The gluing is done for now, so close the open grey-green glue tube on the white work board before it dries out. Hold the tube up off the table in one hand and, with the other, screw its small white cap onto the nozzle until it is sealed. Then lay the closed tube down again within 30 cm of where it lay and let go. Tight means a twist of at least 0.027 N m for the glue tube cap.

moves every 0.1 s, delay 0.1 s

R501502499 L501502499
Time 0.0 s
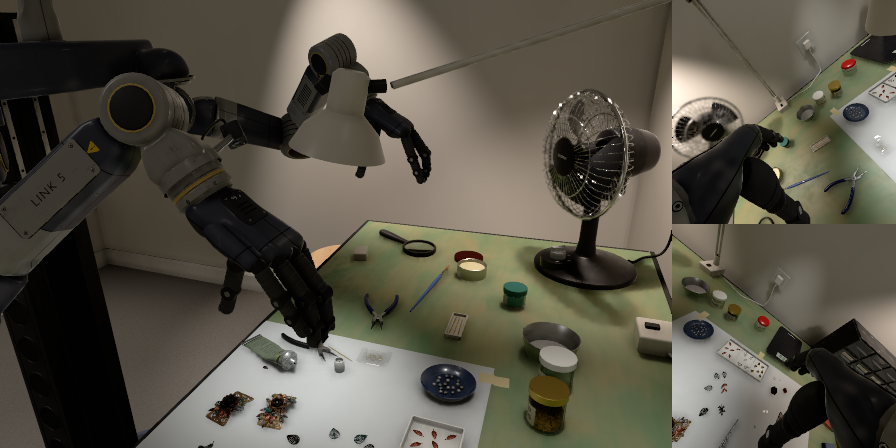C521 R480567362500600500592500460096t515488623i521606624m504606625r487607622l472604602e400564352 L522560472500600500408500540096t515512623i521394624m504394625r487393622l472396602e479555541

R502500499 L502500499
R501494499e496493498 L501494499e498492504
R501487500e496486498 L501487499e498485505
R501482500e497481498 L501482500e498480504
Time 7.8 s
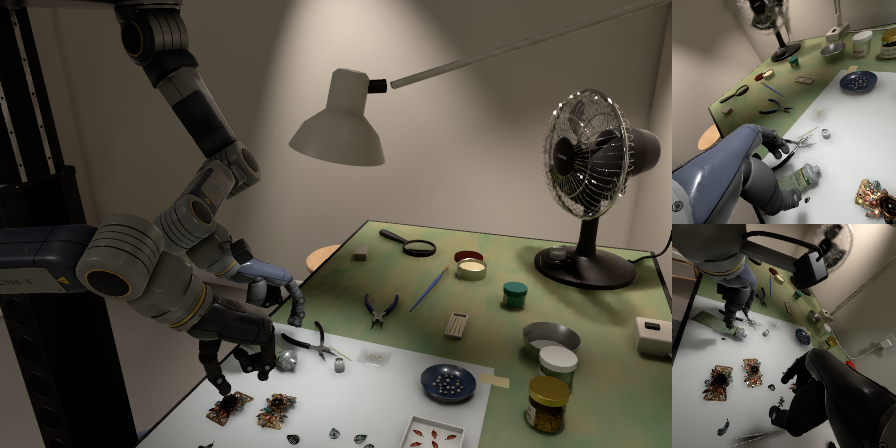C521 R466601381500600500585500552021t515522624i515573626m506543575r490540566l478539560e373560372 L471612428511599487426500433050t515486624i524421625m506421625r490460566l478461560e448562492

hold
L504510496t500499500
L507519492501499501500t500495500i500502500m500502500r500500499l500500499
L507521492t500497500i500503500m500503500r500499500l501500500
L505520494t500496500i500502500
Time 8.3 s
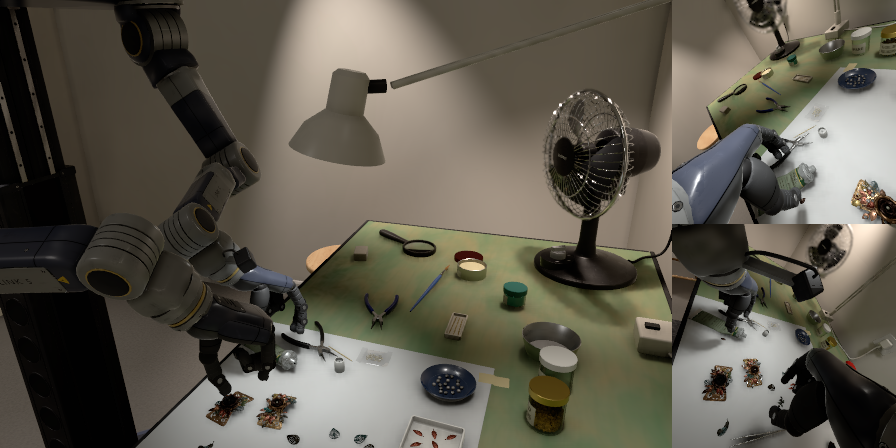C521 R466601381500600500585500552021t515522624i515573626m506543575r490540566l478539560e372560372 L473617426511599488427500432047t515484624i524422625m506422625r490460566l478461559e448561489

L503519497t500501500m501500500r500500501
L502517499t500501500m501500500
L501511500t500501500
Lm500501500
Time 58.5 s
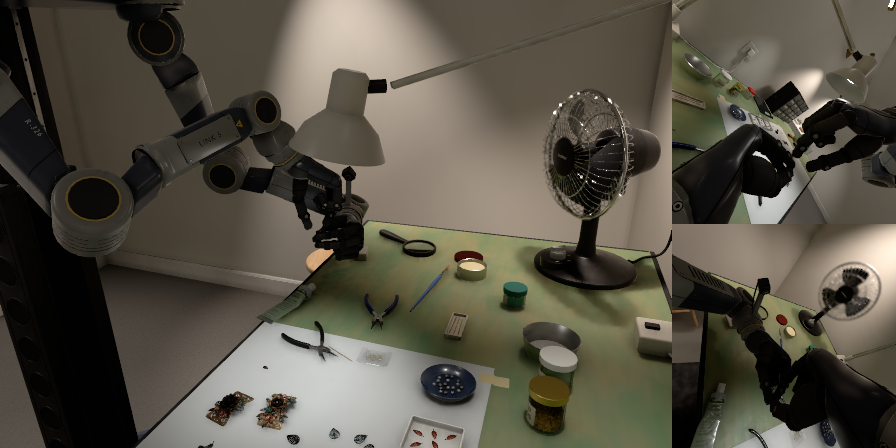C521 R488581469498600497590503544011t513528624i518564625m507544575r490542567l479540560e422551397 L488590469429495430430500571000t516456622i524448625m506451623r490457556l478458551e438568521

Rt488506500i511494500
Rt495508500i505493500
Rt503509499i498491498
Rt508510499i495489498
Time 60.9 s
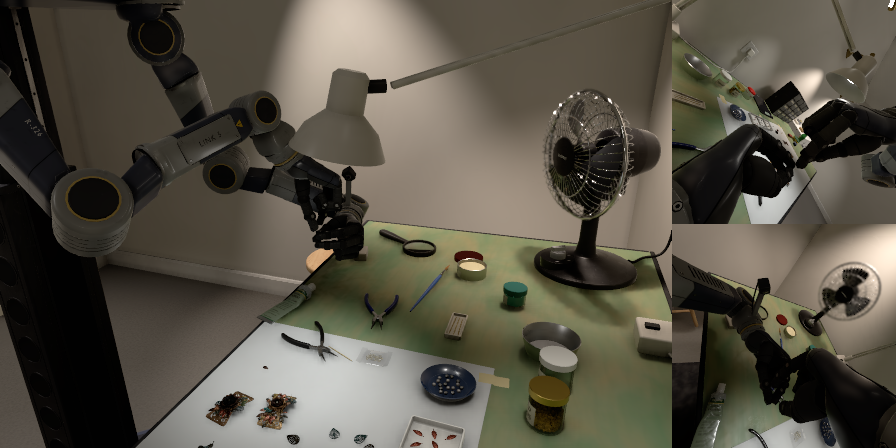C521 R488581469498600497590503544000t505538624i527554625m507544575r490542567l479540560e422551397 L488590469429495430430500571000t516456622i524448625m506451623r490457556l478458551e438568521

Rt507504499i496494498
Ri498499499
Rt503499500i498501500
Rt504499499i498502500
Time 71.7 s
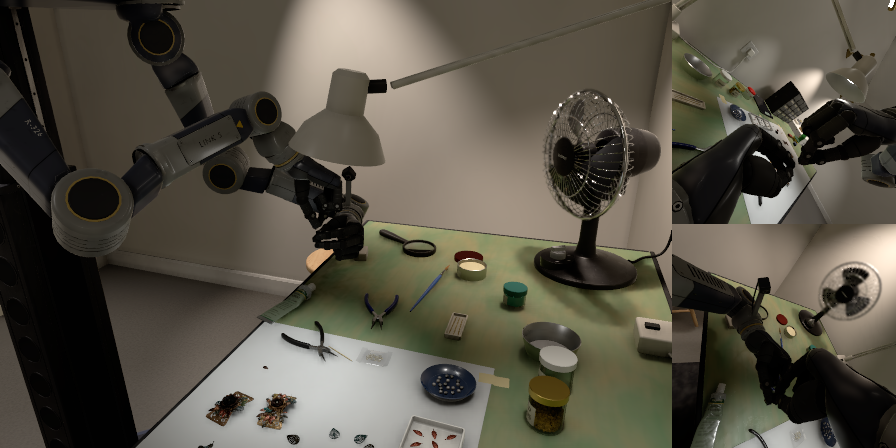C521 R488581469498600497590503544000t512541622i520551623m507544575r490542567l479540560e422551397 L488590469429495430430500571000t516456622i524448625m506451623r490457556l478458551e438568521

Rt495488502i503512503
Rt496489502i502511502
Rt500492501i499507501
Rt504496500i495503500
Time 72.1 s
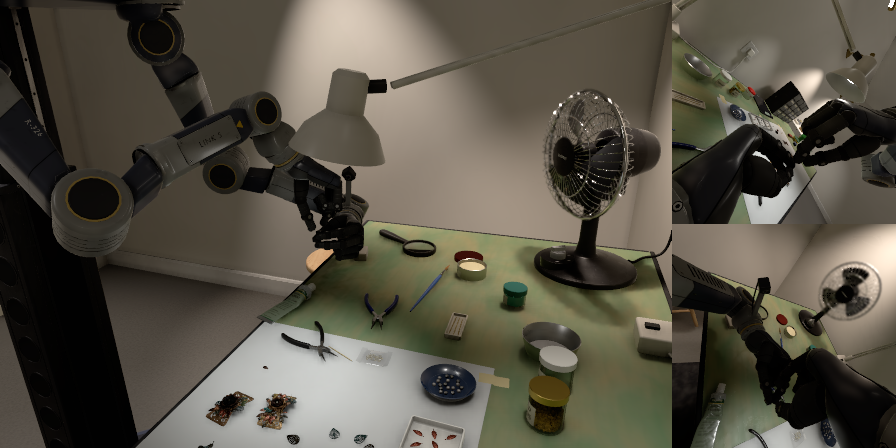C521 R488581469498600497590503544009t508529624i523563625m507544575r490542567l479540560e422551397 L488590469429495430430500571000t516456622i524448625m506451623r490457556l478458551e438568521

Rt507498500i494502500
Rt499500500i501500500
Rt500501500i499501500
Rt502500500i497501500m499499500r500499499l500499500
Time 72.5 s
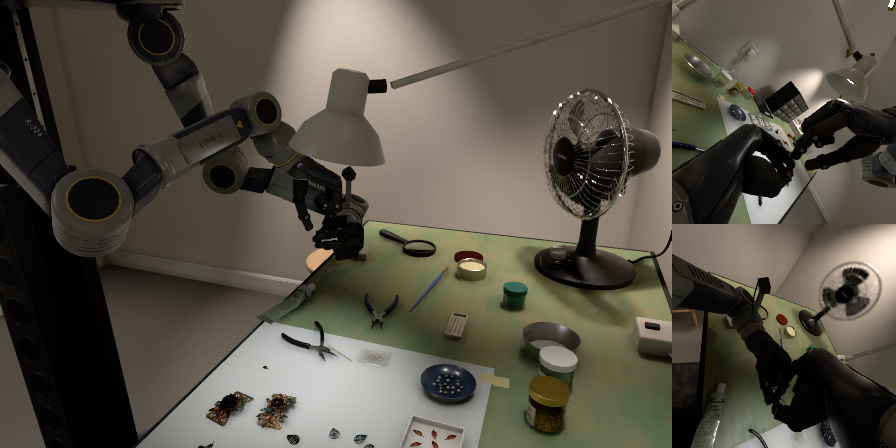C521 R488581469498600497590503544011t511528624i520564626m507544575r490542567l479540560e422551397 L488590469429495430430500571000t516456622i524448625m506451623r490457556l478458551e438568521

Rt504500500
R499498498l500499499 L504503502r500500501
R495490496500501500500e501498496 L510504508t500496499i499502499m500499500r500502502l500501501
R493487495500504500500 L518505515500501499500t499504501i500496500m500493501r500503508l501502505
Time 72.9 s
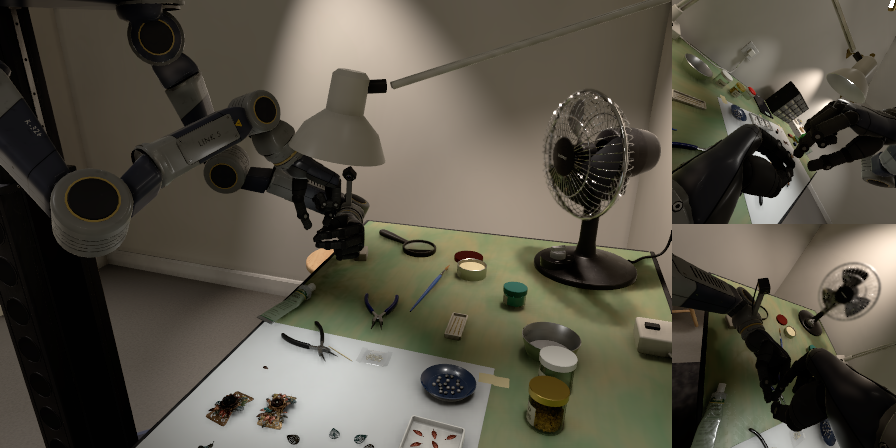C521 R487579468498600497590503544011t515528624i515565625m506543575r490541566l479539560e423550396 L490590471429495430430500571000t516457623i523448625m506451624r490457557l478458551e441567522

R493496499502510500500 L525506521502502496500t499508502i500494501m500491502r500502505l501502508
R493506502503515500500t500494500i499507500 L527506522505503492500t499510502i501492501m500490502r500501504
R493512505503517500500t500488500i499512500 L521503516507504488500t499516501i500486501m500485501r500500502
R493513505503518499500i500511500 L514501509508504486500i500488500r500500502
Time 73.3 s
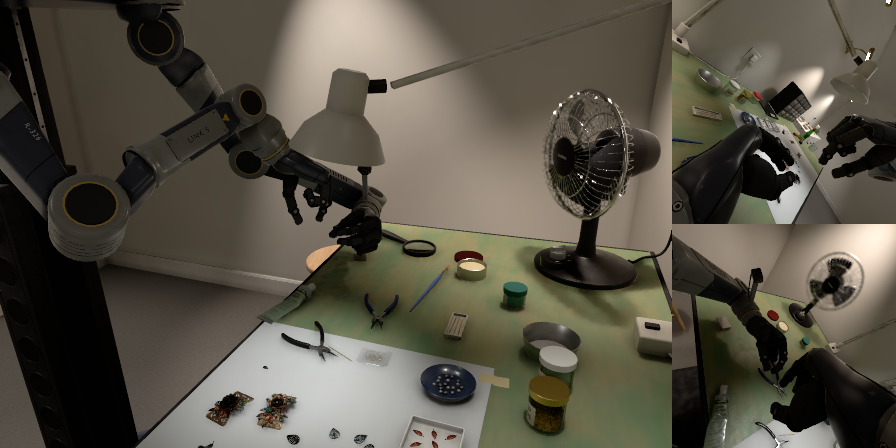C521 R483579469498600501597502525019t515523624i515571626m506543575r490541566l479539559e420553398 L499592479426508433433503574013t515467625i524439626m506439626r490460563l479460559e455559526

R492513505503519499500 L511501507508505485500r500500502e497498512
R492514505503518499500 L511500506508505485500r500500502
R494515505502518499500 L511500506508505485500r500500502
R494515505502518500500 L511500506508505485500
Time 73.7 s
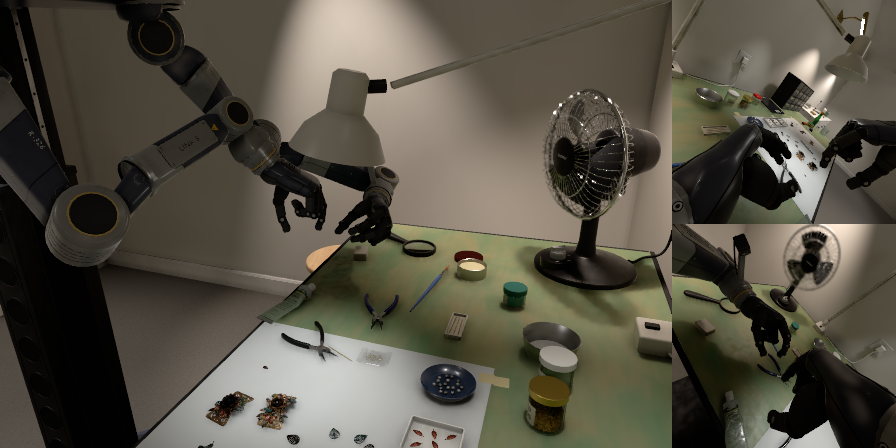C521 R480585472501600505600499497029t515516624i515577626m506543575r490541566l479539559e417557404 L503592483426533441440509580030t515475624i524431626m506431625r490460565l479460559e458556529

R493516505503518500500 L510500506508505486500
R494519504503518499500 L510500506508505486500
R495525503503518499500 L510500506508505485500
R495530502503518499500e493505512 L509500506508504485500
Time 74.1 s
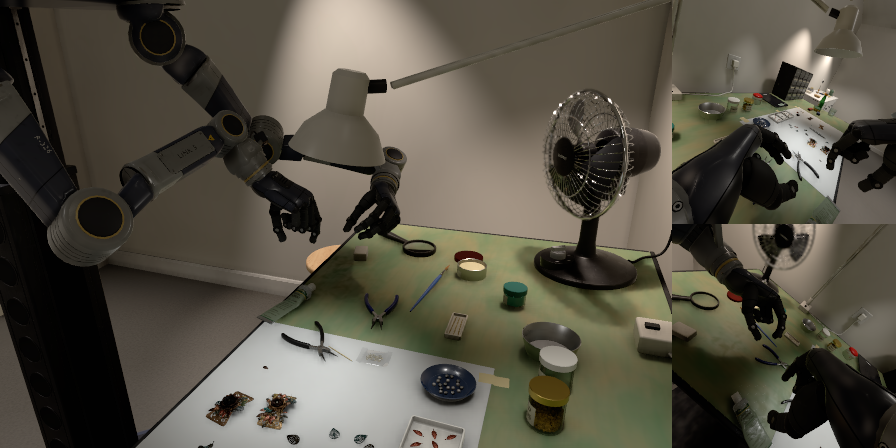C521 R477593474504600509595499469029t515516624i515577626m506543575r490541566l479539559e414560409 L507591486432555452449512585030t515476624i524431626m506431625r490460566l479460559e459555531

R495533502503519499500 L509500506508504486500
R496532502503518499500 L509501506508505486500
R496530502503516499500 L509500505508505485500
R497526501503514499500 L509500505508505485500
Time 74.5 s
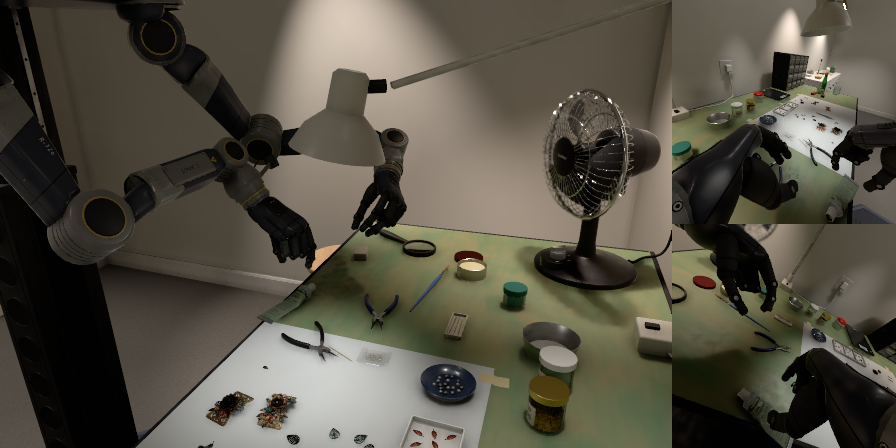C521 R475606476508599512583499445029t515516624i515577626m506543575r490541566l479539559e412562415 L511591490445575464458512590030t515476624i524431626m506431625r490460566l479460559e458555533

R498520500502510500500 L508500505508505486500
R499513500501507500500 L509500506508505486500
L509501506508505486500
L508501505508505485500
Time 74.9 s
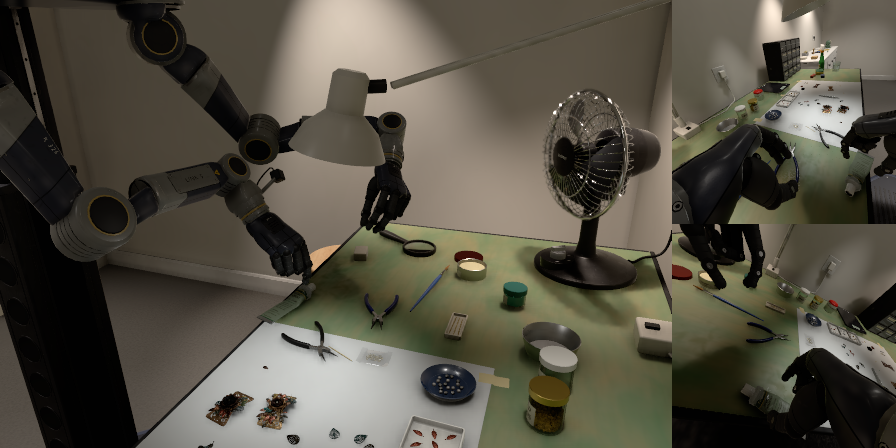C521 R474612476510599512576500435029t515516624i515577626m506543575r490541566l479539559e411562418 L514591493461589477467509594030t515476624i524431626m506431625r490460566l479460559e456555535

R501501499 L508501505507505485500
L507501505507505486500
L508501506508504486500
L508501505508504486500
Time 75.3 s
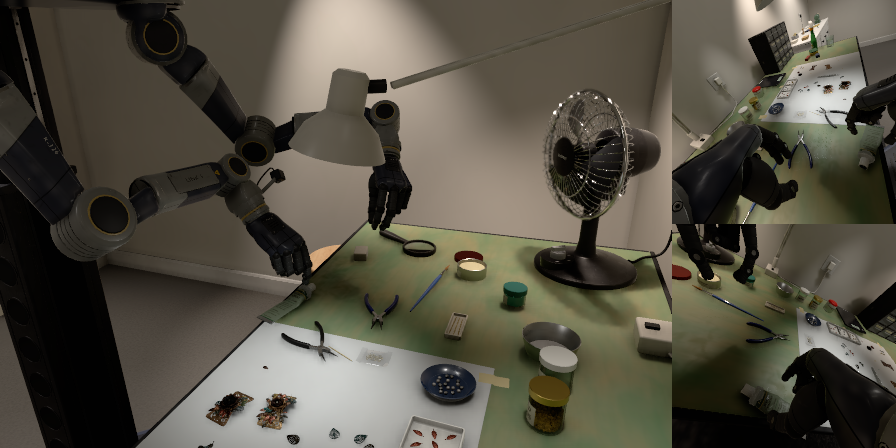C521 R474612476510599512576500435029t515516624i515577626m506543575r490541566l479539559e411562418 L518591497481598490476505597030t515476624i524431626m506431625r490460566l479460559e453556536

L507501504507504487500e485506507
L506501504506504489500
L505501503504503492500
L503502501503502495500
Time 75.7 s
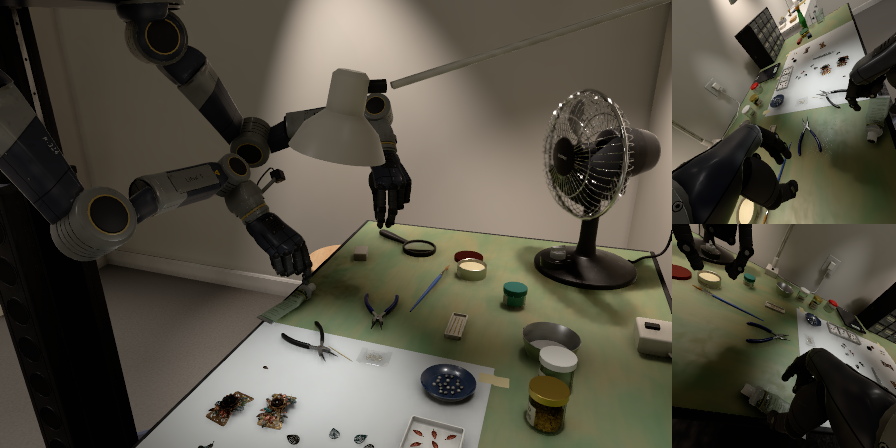C521 R474612476510599512576500436029t515516624i515577626m506543575r490541566l479539559e411562418 L521591499498600499482501598030t515476624i524431626m506431625r490460566l479460559e451557538

hold
hold
L502501499
Rt500498500i500503500m500500502
Rt500491501i502512501m499502517
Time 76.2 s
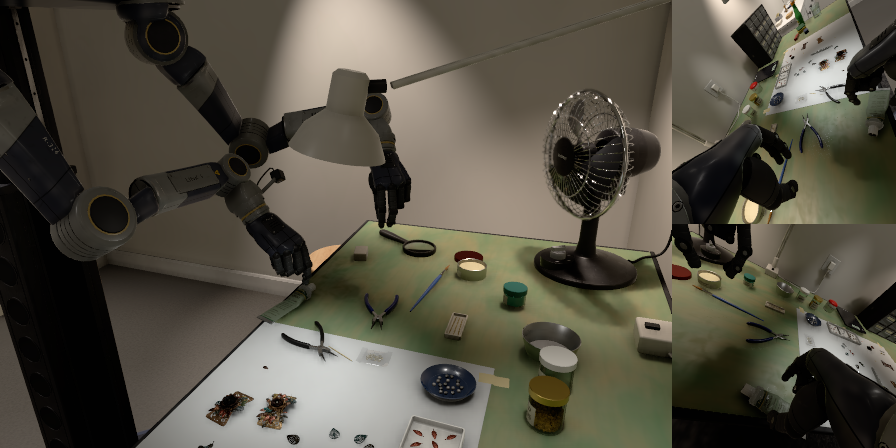C521 R474612476510599512576500436030t515516624i515578626m506543575r490541566l479539559e411562418 L521591499500600500482500598030t515476624i524431626m506431625r490460566l479460559e451557538

Rt500481500i505521500m499522540
Rt500476499i506521500m500545545
Rt500480498i505515498m501554532
Ri504509498m501538513
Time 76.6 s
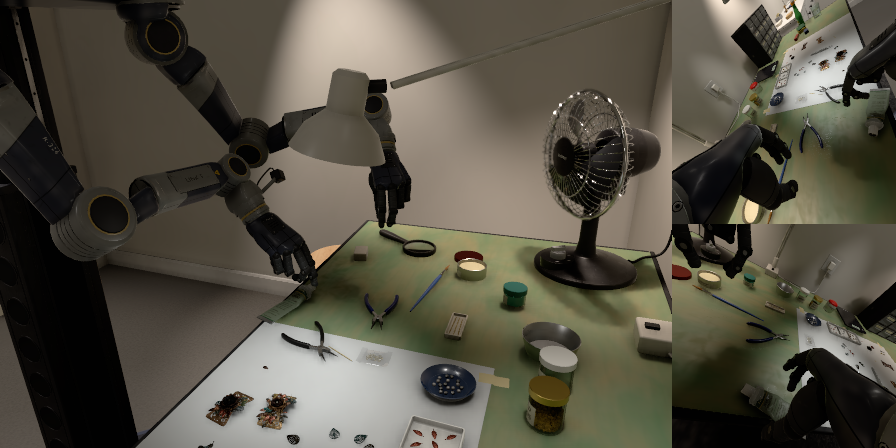C521 R474612476510599512576500436086t515491624i521602625m505583624r490541566l479539559e411562418 L521591499500600500482500598030t515476624i524431626m506431625r490460566l479460559e451557538

Rm501524501
hold
hold
hold
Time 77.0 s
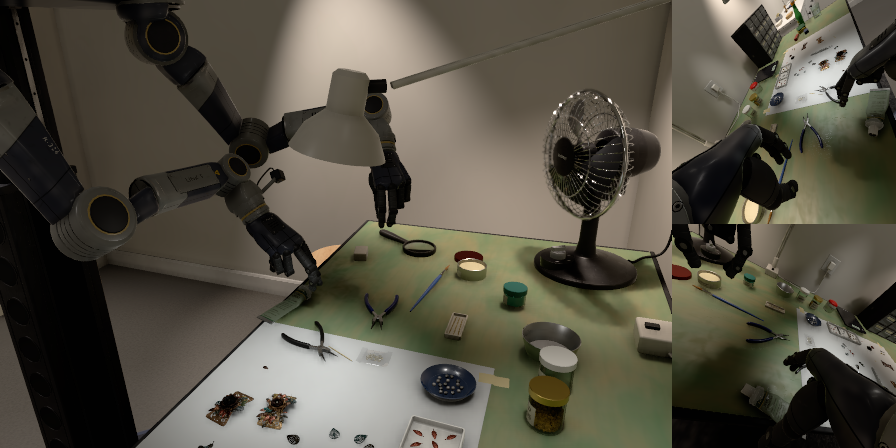C521 R474612476510599512576500436096t515488623i524606624m506606625r490541566l479539559e411562418 L521591499500600500482500598030t515476624i524431626m506431625r490460566l479460559e451557538

Lt500505501i499494501m500505497
Lt500516502i497481502m499518485
Lt500528500i496471500m499526465
Lt501528499i495473498m500518461
Lt501522497i494482496m501507467
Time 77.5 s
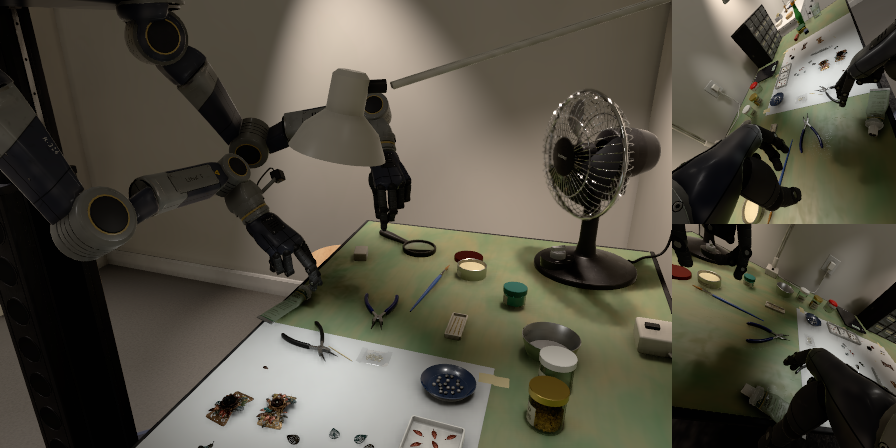C521 R474612476510599512576500436096t515488623i524606624m506607625r490541566l479539559e411562418 L521591499500600500482500598050t514496626i520407627m505454600r490460566l479460559e451557538

hold
Lm501500492
hold
hold
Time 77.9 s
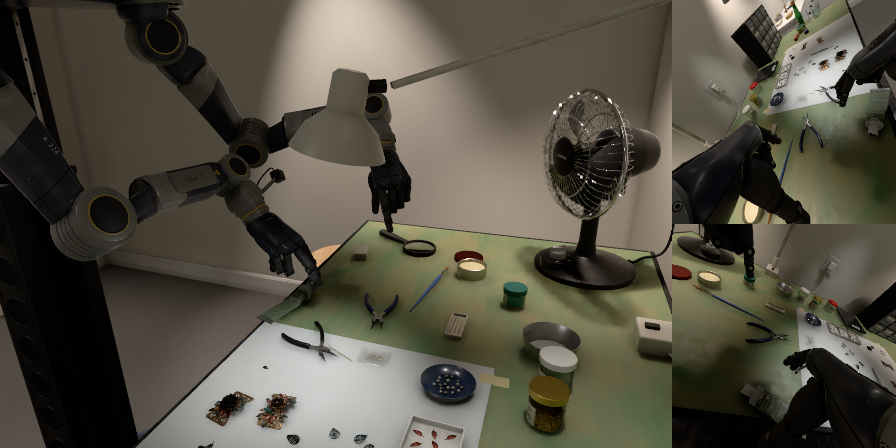C521 R474612476510599512576500436096t515488623i524606624m506607625r490541566l479539559e411562418 L521591499500600500482500598072t515512623i515394624m506456575r490460566l479460559e451557538

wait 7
Rt500510501i500491501m500494500 Lt500496501i500504501
Rt500517501i500484501m500487500 Lt500489501i500511501
Ri500485501m500487500 Lt500486501i500515501
Rt500513500i500488500m500487500 Lt500487500i500514500
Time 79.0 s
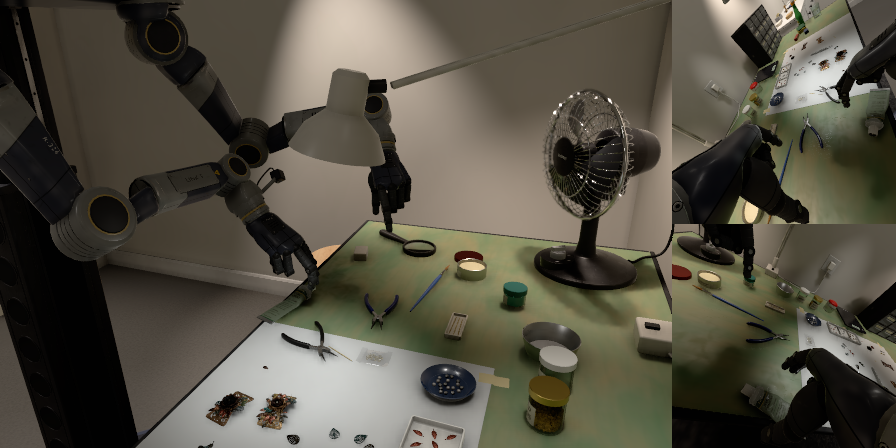C521 R474612476510599512576500436076t515502624i524591625m506595625r490541566l479539559e411562418 L521591499500600500482500598056t516502625i515405625m506456575r490460566l479460559e451557538

Rt500514500i500487500m500488500 Lt500488500i500514500
Rt500508500i500489500m500488500 Lt500487500i500514500
Rt500506500i500495500m500489500 Lt500486500i500513500
Rt500503500i500497500m500495500 Lt500488500i500512500
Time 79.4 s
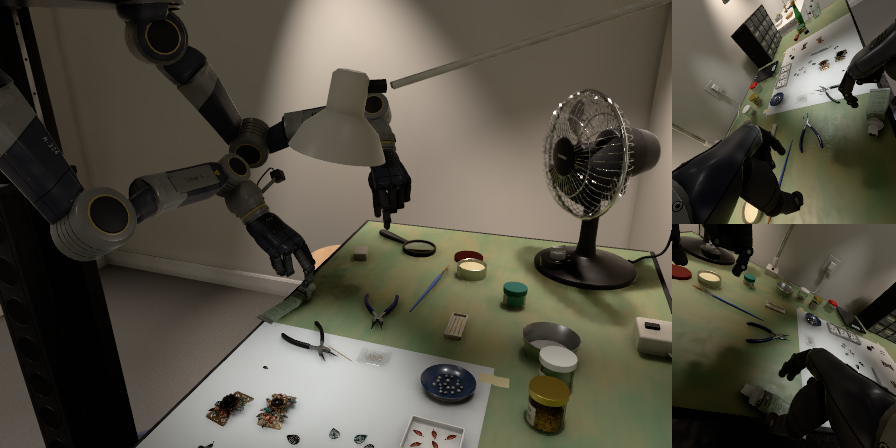C521 R474612476510599512576500436051t515514624i524579625m506581625r490541566l479539559e411562418 L521591499500600500482500598032t515486624i515423625m506456575r490460566l479460559e451557538

Rt500499500i500499500m500501500 Lt500491500i500504500
Rt500504500i500496500m500499500r500500499 Lt500493500i500504500
Rt500501500i500499500m500498500r500499500 Lt500500499i500503500m500500499
Rt500505500i500498500m500497500r500500499 Lt500496499i500509499m500500497r500500498l500500499
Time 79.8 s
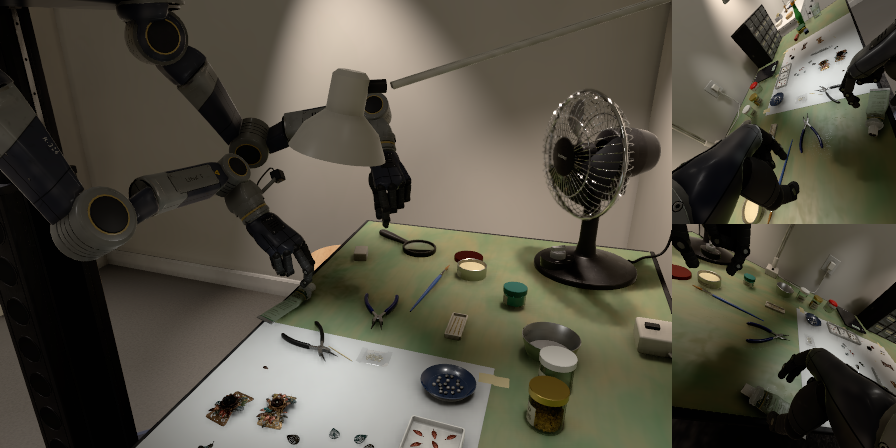C521 R474612476510599512576500436046t515516624i524576625m506579625r490540565l479539559e411562418 L521591499500600500482500598019t515477624i515429625m506456574r490460566l479460559e451557538

Rt500500501i500501500r500500501 Lt500499500i500501500m499500500r500500501l500501500
Rt500499500 Lt500493499i500504499m500500499r500500499l500500499
R502504500t500501500i500499500 Lt500500501i500497501m500500502r500500501l500500501
R505511504t500501500i500499500m500499500 Lt500498500i500503500m500500501
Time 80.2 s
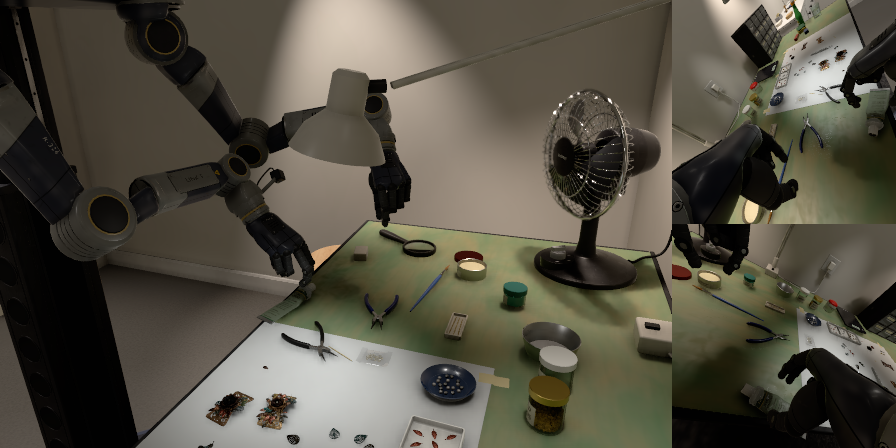C521 R474612476510599512576500436045t515517625i524577625m506577625r490540566l479539559e411562418 L521591499500600500482500598013t515473624i516433625m506456573r490460565l479461559e451557538

R509517508 Lt500502501i500497501
R509520507
R506520505
R503519502
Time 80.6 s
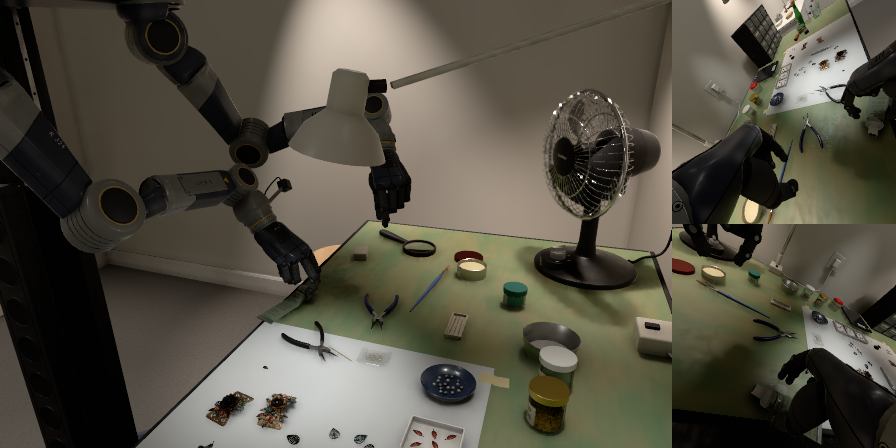C521 R477620479510599512576500436043t515518625i524576625m506577625r490540566l479539559e414560422 L521591499500600500482500598017t515475625i516431626m506456574r490460566l479461559e451557538

R501516500
R501510499
hold
hold
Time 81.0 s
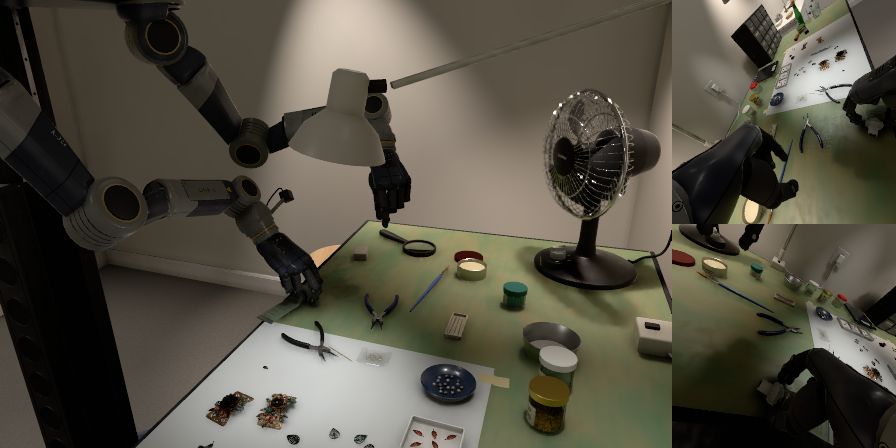C521 R477624480510599512576500436043t515518625i524576625m506577625r490540566l479539559e413560423 L521591499500600500482500598017t515475625i516431626m506456574r490460566l479461559e451557538

Rt500505500i500495500m500495500
hold
Rt500505500i500495500m500495500
Rt500505500i500495500m500495500
Rt500505499i500495500m500495500
